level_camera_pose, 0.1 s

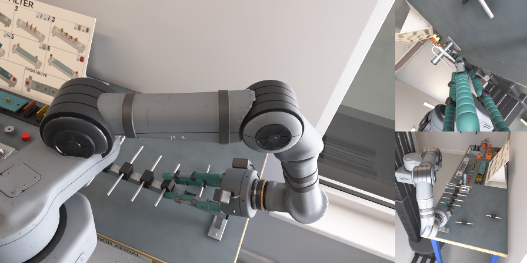R 13 635 478, -87 37 33, 35 93 -12, 38. Base. Camera 1586, 8 69 72, 99 -11 0
R503659370413537533535593488038 B500500500

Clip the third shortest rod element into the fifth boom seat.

R503662370414539532536592487000
